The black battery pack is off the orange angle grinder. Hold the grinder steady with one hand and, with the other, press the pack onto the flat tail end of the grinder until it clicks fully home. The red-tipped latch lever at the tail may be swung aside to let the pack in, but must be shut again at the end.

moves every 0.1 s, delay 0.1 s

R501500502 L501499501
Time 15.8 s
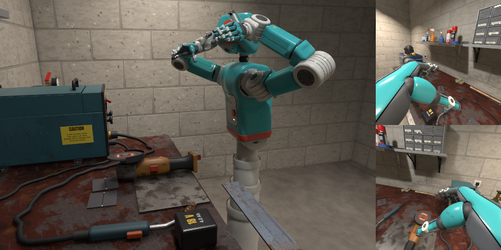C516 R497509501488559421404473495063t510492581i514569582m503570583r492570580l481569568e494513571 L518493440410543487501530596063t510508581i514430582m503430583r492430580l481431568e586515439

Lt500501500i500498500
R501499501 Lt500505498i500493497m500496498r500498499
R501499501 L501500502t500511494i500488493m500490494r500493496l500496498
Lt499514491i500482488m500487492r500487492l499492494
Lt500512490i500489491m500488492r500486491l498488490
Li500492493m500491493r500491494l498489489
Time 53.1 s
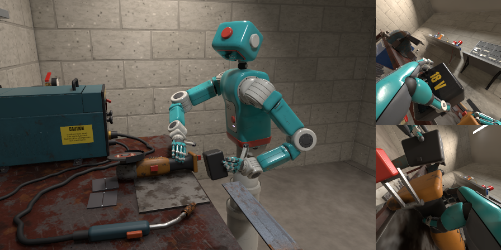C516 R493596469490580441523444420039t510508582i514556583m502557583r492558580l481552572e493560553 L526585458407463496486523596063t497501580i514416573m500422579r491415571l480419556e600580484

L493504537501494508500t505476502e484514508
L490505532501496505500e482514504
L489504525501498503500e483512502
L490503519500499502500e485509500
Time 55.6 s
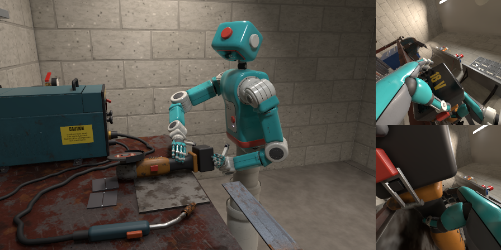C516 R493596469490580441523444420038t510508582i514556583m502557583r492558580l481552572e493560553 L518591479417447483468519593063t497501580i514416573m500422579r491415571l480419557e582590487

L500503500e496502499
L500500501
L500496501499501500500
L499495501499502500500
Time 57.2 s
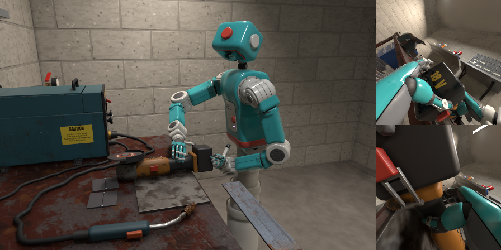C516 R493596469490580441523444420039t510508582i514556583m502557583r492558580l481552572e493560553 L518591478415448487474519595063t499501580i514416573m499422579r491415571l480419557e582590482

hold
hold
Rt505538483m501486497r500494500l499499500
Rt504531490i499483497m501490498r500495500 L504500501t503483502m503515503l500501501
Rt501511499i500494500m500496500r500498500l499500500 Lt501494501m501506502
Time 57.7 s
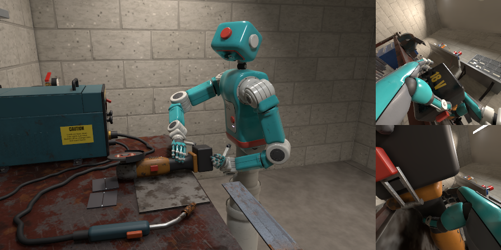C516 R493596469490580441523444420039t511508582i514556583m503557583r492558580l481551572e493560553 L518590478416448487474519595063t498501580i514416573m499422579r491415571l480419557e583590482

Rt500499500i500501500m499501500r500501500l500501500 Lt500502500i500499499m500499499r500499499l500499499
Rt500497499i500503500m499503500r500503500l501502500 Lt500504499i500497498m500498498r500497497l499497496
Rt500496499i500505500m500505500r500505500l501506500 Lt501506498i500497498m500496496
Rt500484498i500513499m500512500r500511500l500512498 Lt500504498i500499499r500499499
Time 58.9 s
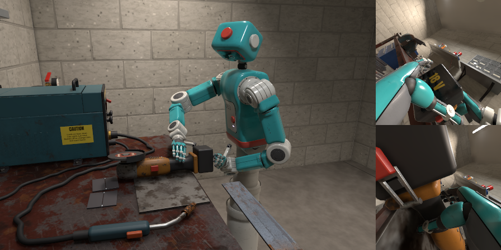C516 R493596469490580441523444420060t510496582i514565583m502566583r492566581l481566569e493560553 L519590478416448487473519594063t509522572i514415572m503415573r491414570l480418556e583590482

R501498502 L502500501t501501500
R502490508 L509500503
R503481514 L518499503
R505472520 L523494496
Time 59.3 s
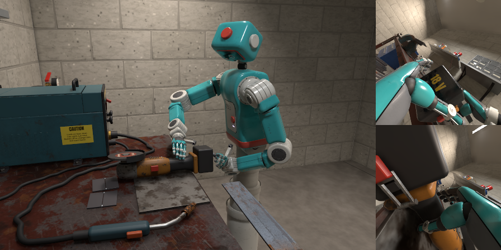C516 R493592472490580441523444420059t510496582i514565583m502566583r492566581l481566569e492557557 L522591479416448487473519594063t510523572i514415572m503415573r491414570l480418556e585589482

R506467524 L524490487
R505470523e497481525 L522488479
R504477518e499486519 L518487474
R503487510e500492510 L514488476
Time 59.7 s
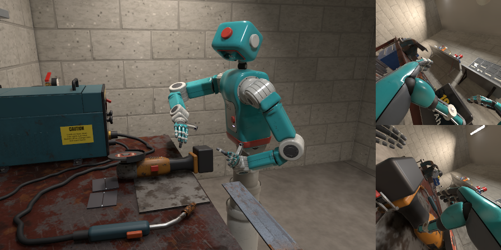C516 R495580481490580441523444420059t510496582i514565583m502566583r492566581l481566569e490550567 L531586471416448487474519594063t510523572i514415572m503415573r491414570l480418556e594583475

R501495503e499494502 L510491482
L506495490
hold
hold
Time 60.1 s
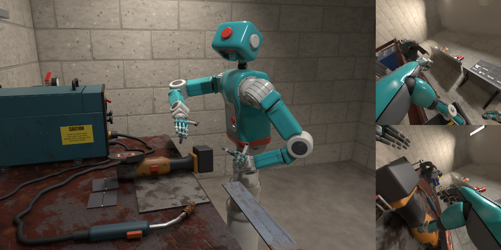C516 R495579482490580441523444420059t510496582i514565583m502566583r492566581l481566569e490548568 L534584466416448487474519594063t510523572i514415572m503415573r491414570l480418556e596580471

hold
hold
hold
hold
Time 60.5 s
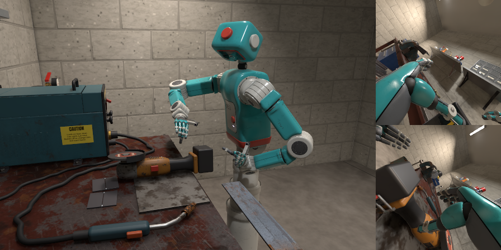C516 R495579482490580441523444420059t510496582i514565583m502566583r492566581l481566569e490548568 L534584466416448487473519594063t510523572i514415572m503415573r491414570l480418556e596580471

hold
hold
hold
hold
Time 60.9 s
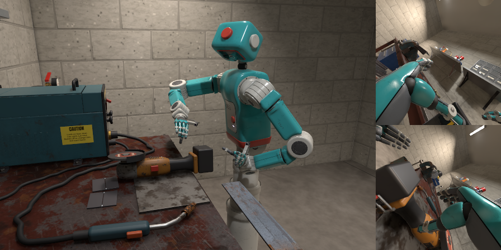C516 R495579482490580441523444420059t510496582i514565583m502566583r492566581l481566569e490548568 L534584466416448487473519594063t510523572i514415572m503415573r491414570l480418556e596580471

done
